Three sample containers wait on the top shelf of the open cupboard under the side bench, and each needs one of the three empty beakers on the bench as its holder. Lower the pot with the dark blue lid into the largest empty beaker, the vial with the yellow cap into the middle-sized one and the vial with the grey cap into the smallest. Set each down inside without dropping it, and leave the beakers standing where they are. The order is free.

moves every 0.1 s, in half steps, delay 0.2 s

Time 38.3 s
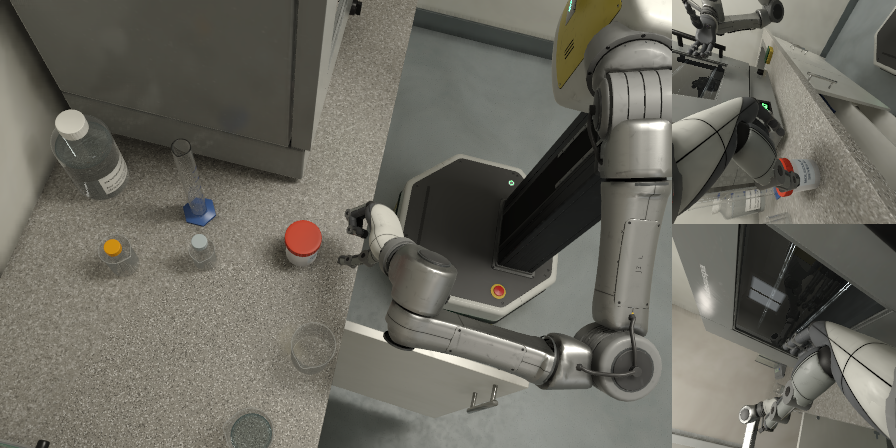C568 R556683439499490401401514500104t509490633i525612635m507613635r489613631e616756526 L532745340444582511486504401044t512490634i516408636m507453580r489457571e629720285

L572576523
L562586524
L548592527
L536596529500498500500e542548546
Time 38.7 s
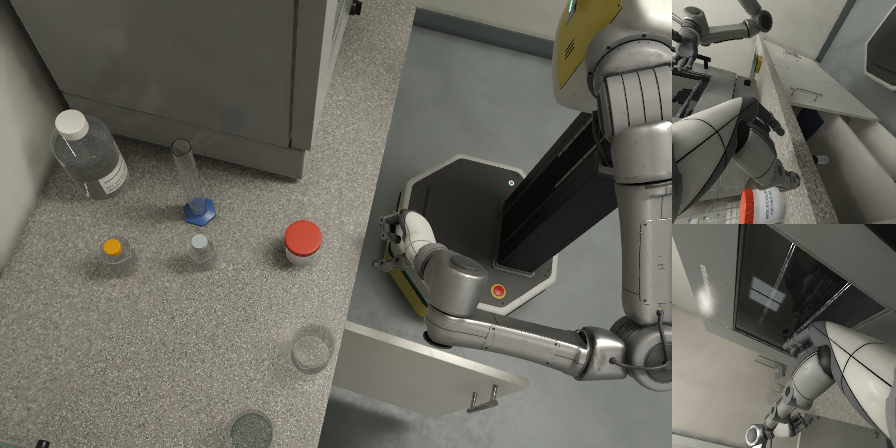C568 R556683439499490401401514500104t509490633i525612635m507613635r489613631e616756526 L549760344445583511486504401044t512490634i516408636m507453580r489457571e648725289

L523598534500496500500
L509600537501496502500
L496598536501494502500
L484598538501494502500
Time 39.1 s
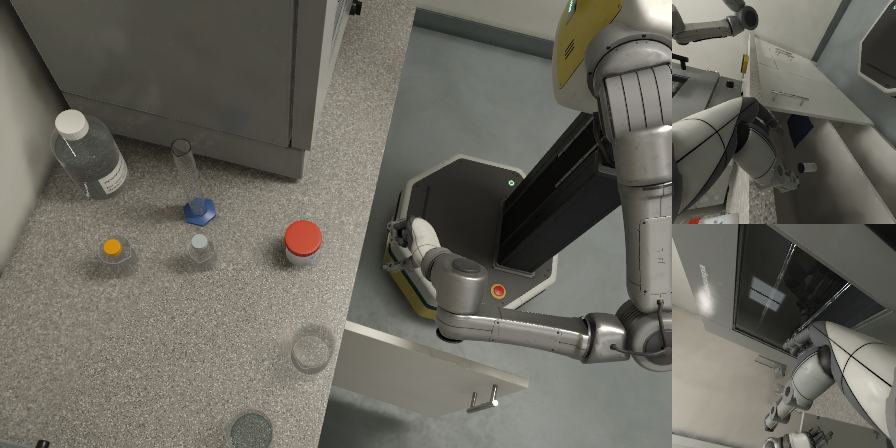C568 R556683439499490401401514500104t509490633i525612635m507613635r489613631e616756525 L555781351444582511487504401044t512490634i516408636m507453580r489457571e658735299

L472594540499494504500
L464590541499494504500
L457586541499494504500
L449582542499492504500e457556563
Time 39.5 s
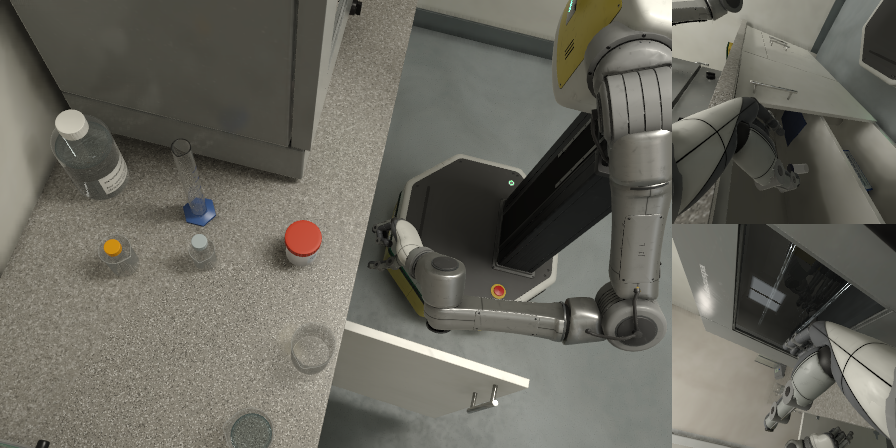C568 R556683439499490401401514500104t509490633i525612635m507613635r489613631e616756525 L550803359442581509491505400044t512490634i516408636m507453580r489457571e656747310

L443578542499492504500
L438574541500492506500
L435570543500492506500
L428562543498492507500
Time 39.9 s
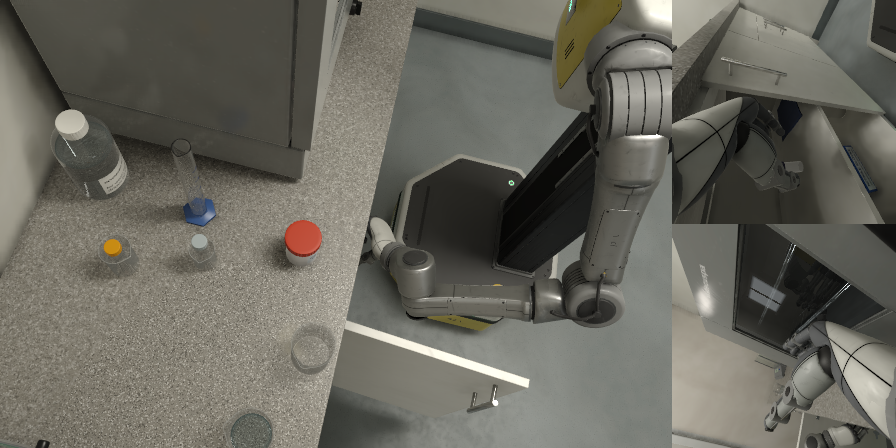C568 R556683439499490401401514500104t509490633i525612635m507613635r489613631e616756525 L539821367439579506496505400044t512490634i516408636m507453580r489457571e647758322

L420552544498492505500
L416542545499492504500
L413530547499494504500
L409520548499494504500
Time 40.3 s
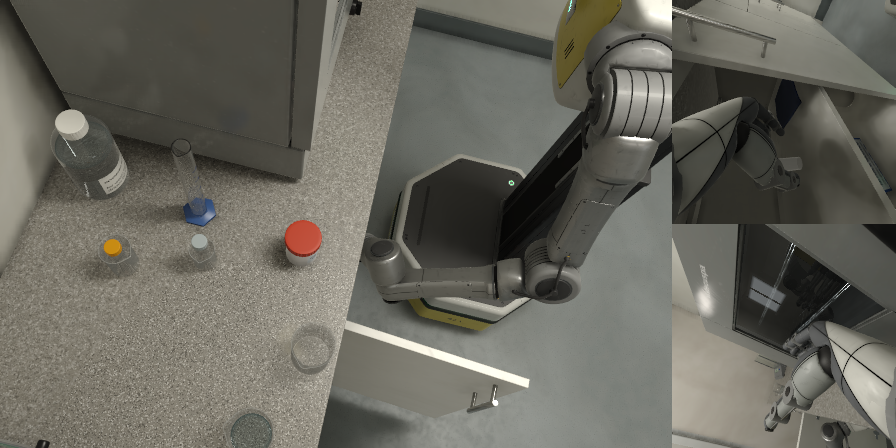C568 R556683439499490401401514500104t509490633i525612635m507613635r489613631e616756525 L522834377435576503501505400044t512490634i516408636m507453580r489457571e633766335

L406510547499494504500e410506558
L408502544499494504500
L417496541499496504500
L431492532
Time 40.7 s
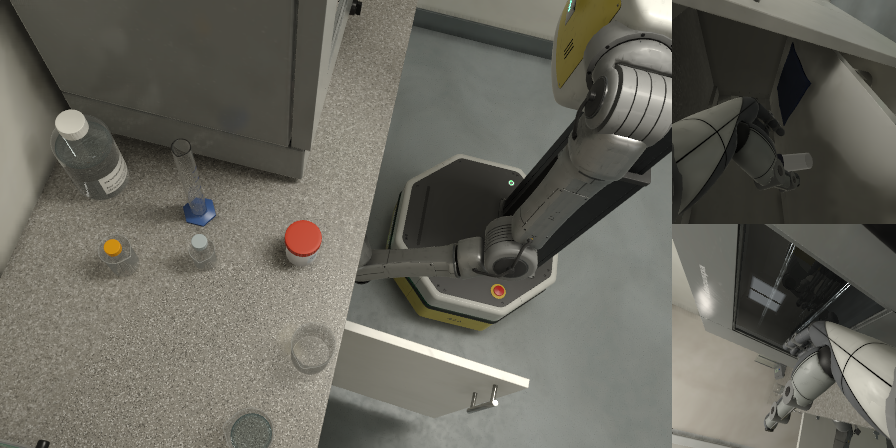C568 R556683439499490401401514500104t509490633i525612635m507613635r489613631e616756525 L502838387433574501505505400044t512490634i516408636m507453580r489457571e615769347

L456492520499498503500
L482494509
hold
hold
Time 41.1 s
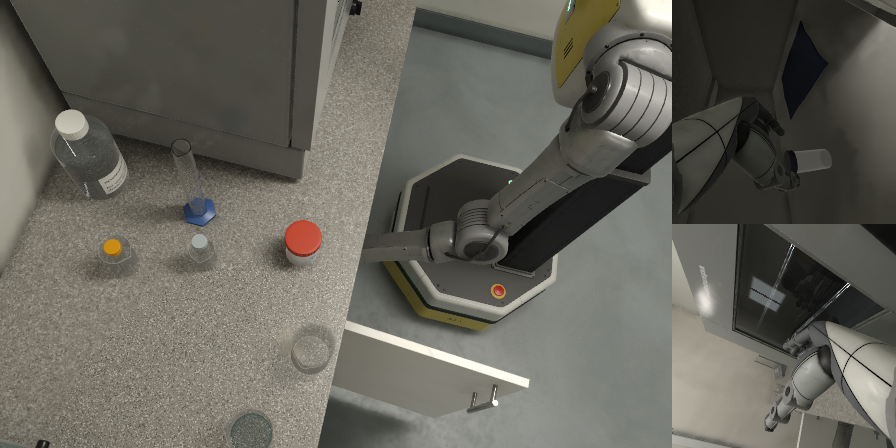C568 R556683439499490401401514500104t509490633i525612635m507613635r489613631e616756525 L490838393431573499507505400044t512490634i516408636m507453580r489457571e600767355

L502498499
hold
hold
L502500499
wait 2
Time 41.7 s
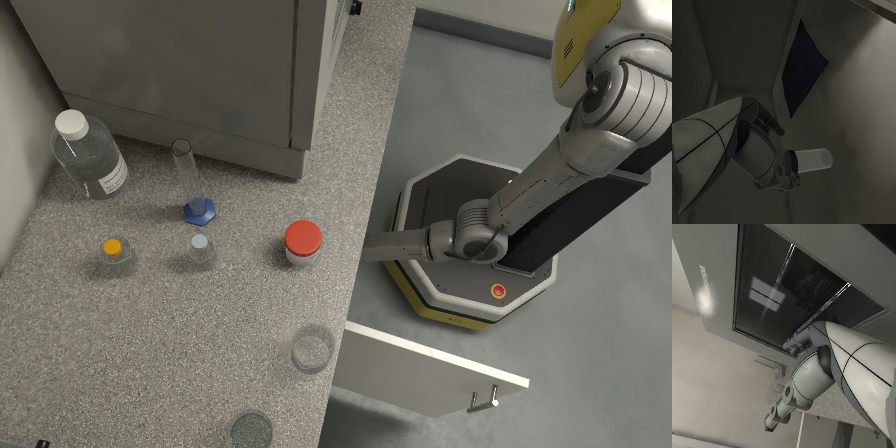C568 R556683439499490401401514500104t509490633i525612635m507613635r489613631e616756525 L489838393431573499507505400044t512490634i516408636m507453580r489457571e600767355

hold
L488504502
L474512505
L464514507
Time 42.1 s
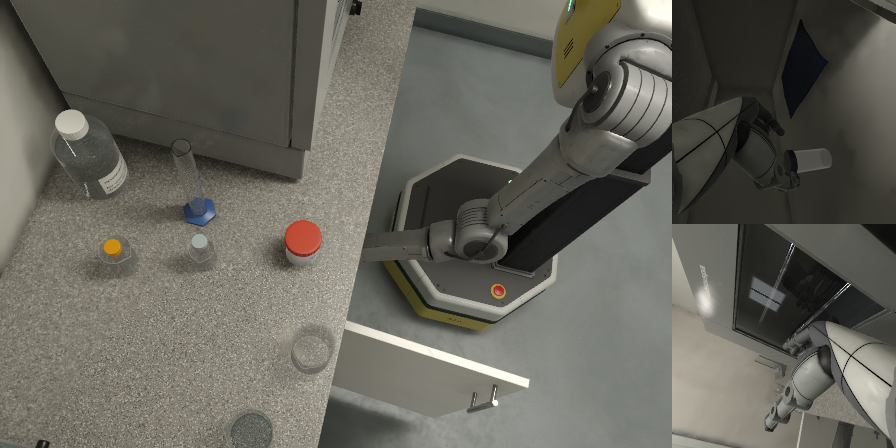C568 R556683439499490401401514500104t509490633i525612635m507613635r489613631e616756525 L489838393431573499507505400044t512490634i516408636m507453580r489457571e600767355

L463514505t500499500
L467508502t501496500i500503500
L475504501
L483500500
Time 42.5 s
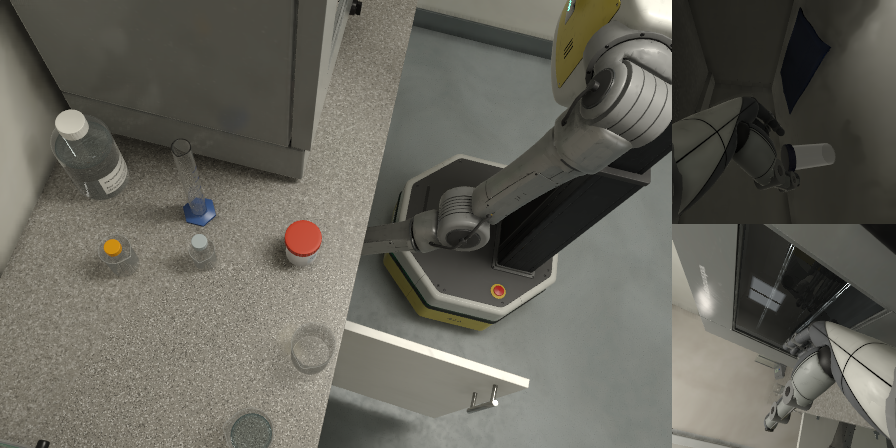C568 R556683439499490401401514500104t509490633i525612635m507613635r489613631e616756525 L482842394431573499506505400043t512490634i516408636m507453580r489457571e591765361

L490498502t501498500i500503500
L494498500t500498500i500503500
Li500504500
Lt500498500i500504500
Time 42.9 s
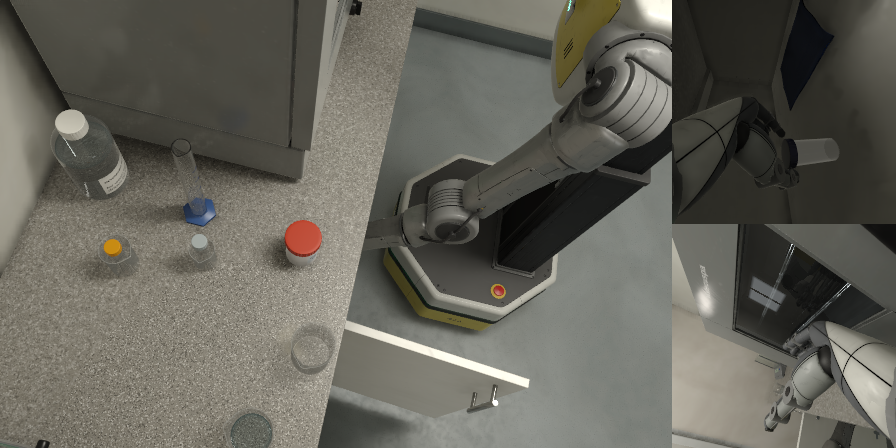C568 R556683439499490401401514500104t509490633i525612635m507613635r489613631e616756525 L478842394431573499507505400038t513486634i516412636m507453580r489457571e585762363

Li500505500
Lt500498500i500505500
Lt501498500i500506499
Lt501497500i500507499
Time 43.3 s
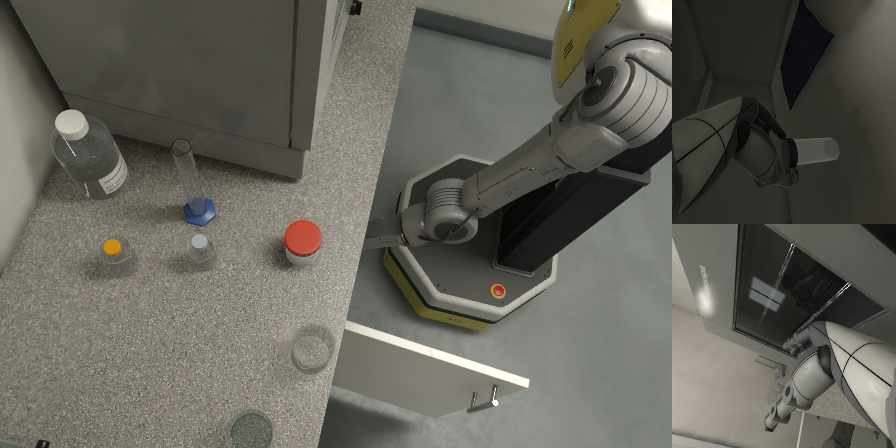C568 R556683439499490401401514500104t509490633i525612635m507613635r489613631e616756525 L478842394431573499507505400033t513484634i516417636m507453580r489457571e584762363

Lt501497500i500506500
Lt501496500
Lt500497500i500502500
Lt500492499i500507498m500500498r500500497
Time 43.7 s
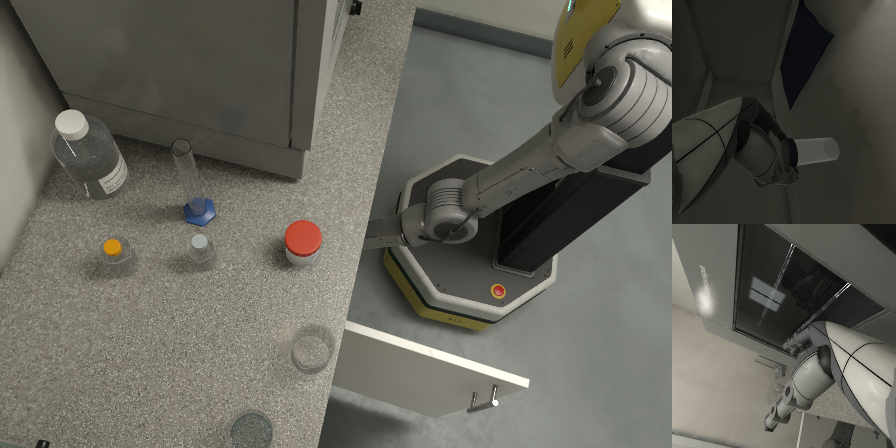C568 R556683439499490401401514500104t509490633i525612635m507613635r489613631e616756525 L478842394431573499507505400029t513483634i516422636m507453580r489457571e584762363

Lt500489498i501511497m500500496
L504496499t500489498r500500497
L514486497t501487498i502512498m500500497r500500497
L530478494t500487498m500500497r500500497
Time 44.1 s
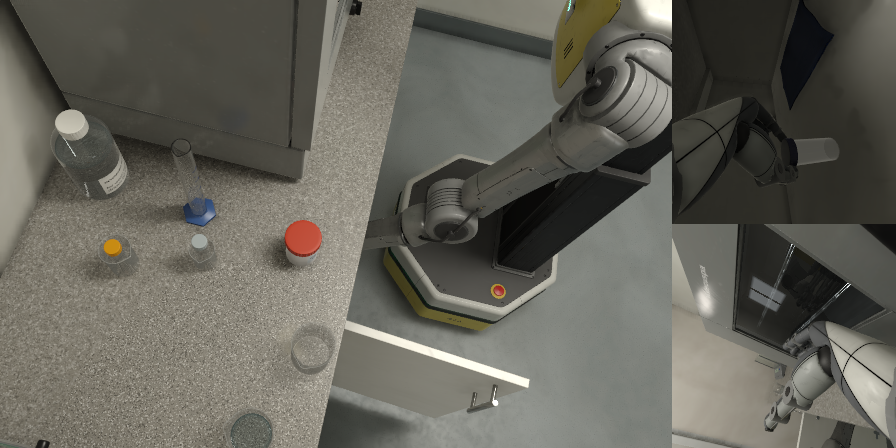C568 R556683439499490401401514500104t509490633i525612635m507613635r489613631e616756525 L478842394431573499507505400027t513481634i516423635m507453577r489457569e584762363

L553480483500502500500t500488499i501512498m500500497r500500497
L575488473500504500500t501488498m500500497r500499497
L590492461501506502500t501488498m500500497r500499497e591522456
L596488454501506502500t500488498m500500497r500499497e597516456
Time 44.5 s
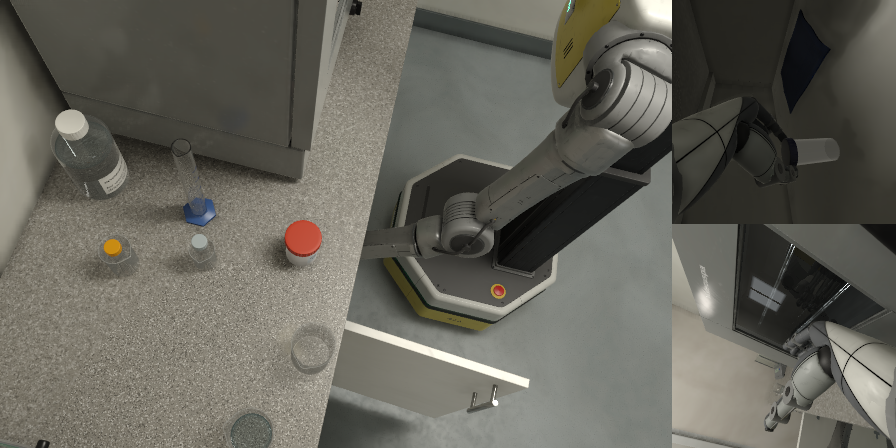C568 R556683439499490401401514500104t509490633i525612635m507613635r489613631e616756525 L486839391432573499506504400026t513481634i517423636m507453573r489457565e593765357

L599484451500506500500t500488498m500500497r500499497e598510454
L597478452500506500500t500488498m500499497
L596470453503506501500t500488498r500499499
L594460453503504501500t500488498m500499499r500498499
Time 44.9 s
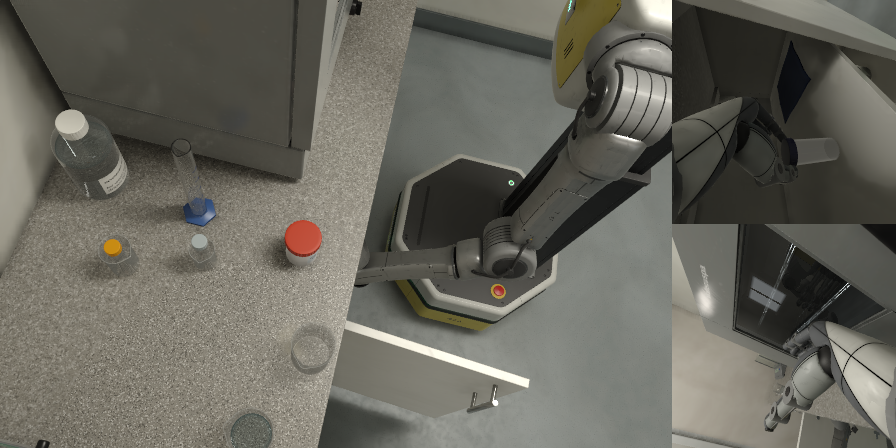C568 R556683439499490401401514500104t509490633i525612635m507613635r489613631e616756525 L506836382431573501502504400026t513481634i516423636m507453570r489455561e614769347

L592452454500504500500t500488498
L588446455t500488498
L582440457t500488498
L578434457502502499500t500488498e579468459
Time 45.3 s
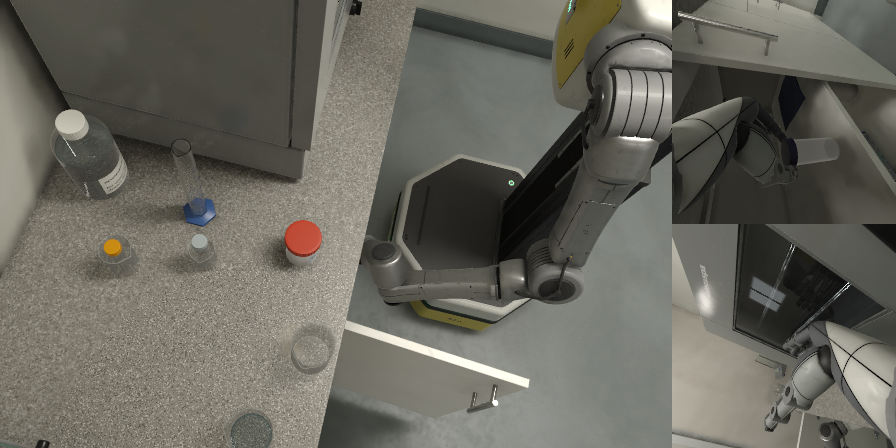C568 R556683439499490401401514500104t509490633i525612635m507613635r489613631e616756525 L525828372431573503499504400027t513480634i516423636m507452568r489453560e634766335

L572426457502504499500t500488498
L565422455t500488498
L558416455t500488498
L552412456500502500500t500488498
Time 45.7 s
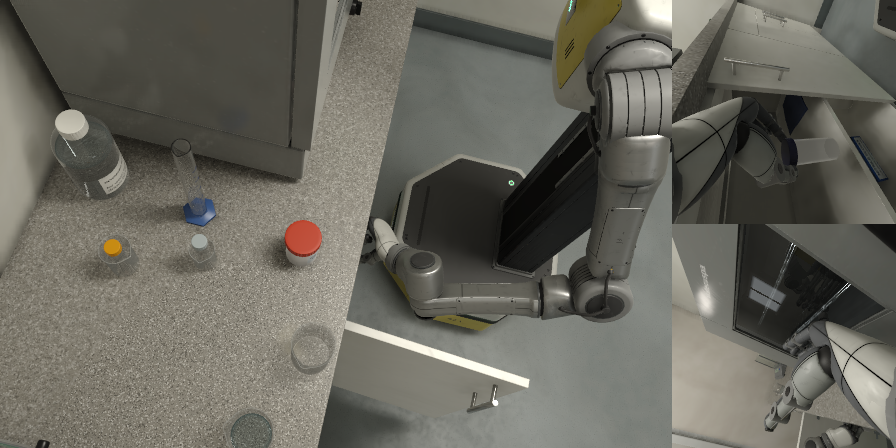C568 R556683439499490401401514500104t509490633i525612635m507613635r489613631e616756525 L541813363432573505498504400027t513480634i516423636m507452568r489453560e652759325

L543408455500504500500t500488498
L536404453501504502500t500488498
L528400454501504502500t499488498e527448456
L522400454500504500500t499488498e518450457
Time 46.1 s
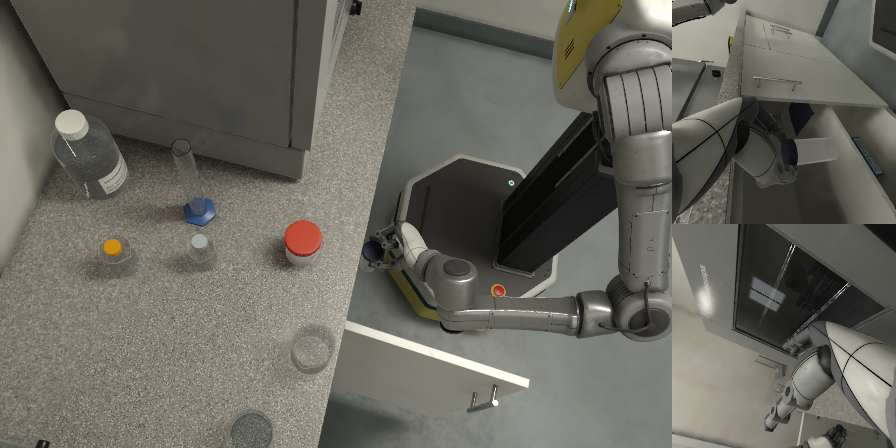C568 R556683439499490401401514500104t509490633i525612635m507613635r489613631e616756525 L551795354432573506496504400027t513480634i516423636m507452568r489453560e663748314

L513398453500504500500t499488498
L504398452501504502500t499488498
L497398452501506502500t499489498
L491398452500506500500t499489498i502513497
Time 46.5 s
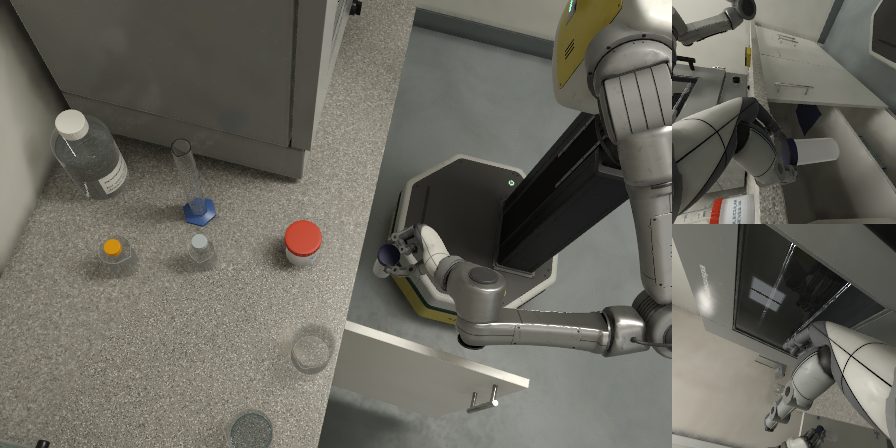C568 R556683439499490401401514500104t509490633i525612635m507613635r489613631e616756525 L555774344433574508493504400027t513480634i516423636m507452568r489453560e668736304

L482398451500506500500t499488498
L476400451501506502500t499488498
L469402450501506502500t499488498
L464404447501506502500t499488498
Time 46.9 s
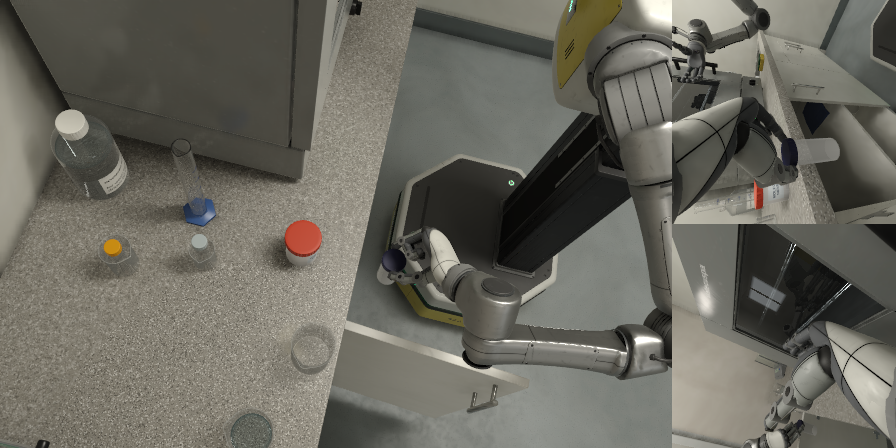C568 R556683439499490401401514500104t509490633i525612635m507613635r489613631e616756525 L553753334433574511489505401027t513481634i517424635m507452568r489453560e664724294

L457408445499506503500t499488498
L450414446499504503500t499488498e435462466
L445420443500504500500t499488498e430464470
L440428441500504500500t499488498
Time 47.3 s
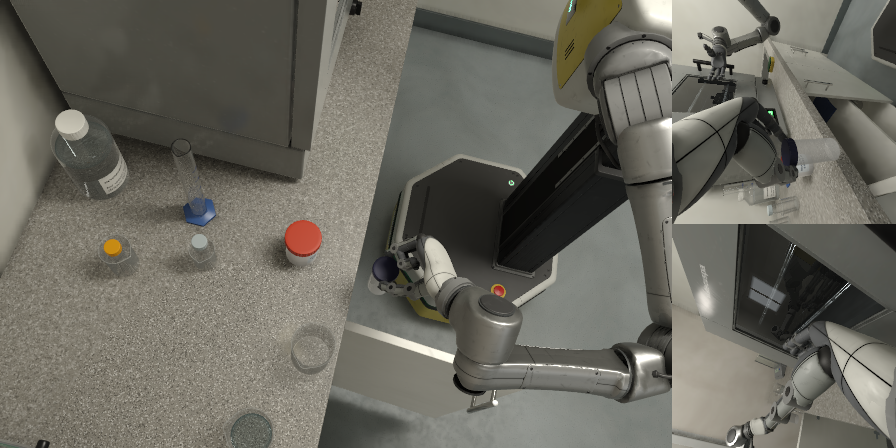C568 R556683439499490401401514500104t509490633i525612635m507613635r489613631e616756525 L545734323433573514484505401027t513481634i517424635m507452568r489453560e654714285

L436440436t499488498
L433450433499502503500t499488498
L432462429t499488498
L432472431t499488498
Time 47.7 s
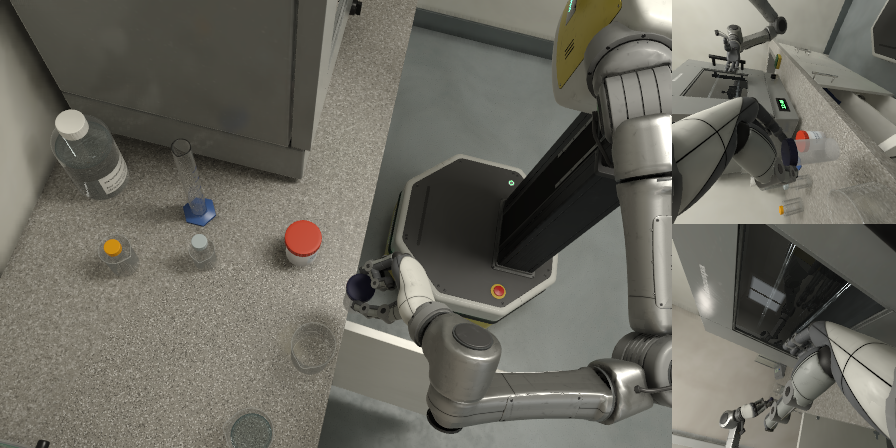C568 R556683439499490401401514500104t509490633i525612635m507613635r489613631e616756526 L531721310434574517481505402027t513481634i517424635m507452568r489453560e639706279

L442482440t499487498
L456488454t499487498
L478496474t499488498
L495498491t499488498
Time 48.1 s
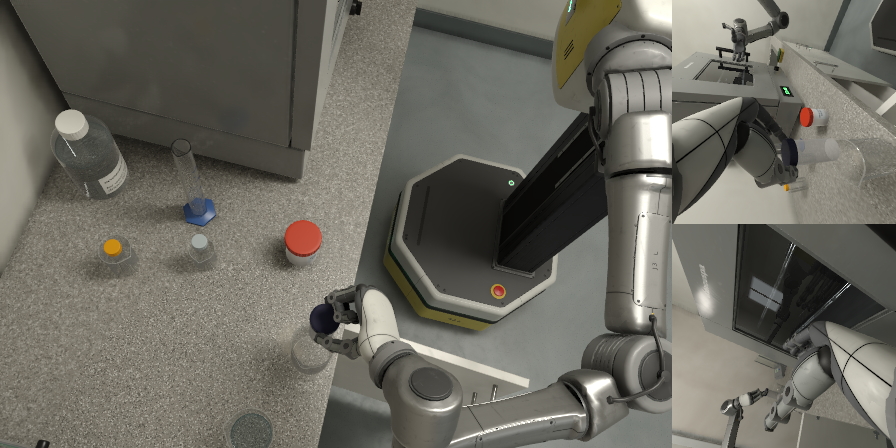C568 R556683439499490401401514500104t509490633i525612635m507613635r489613631e616756526 L517716296434573517480505402027t513481634i517424635m507452568r489453560e624699277

Lt499488498
L503498503498498501500t499487498
L503498503t499487498
Lt499488498
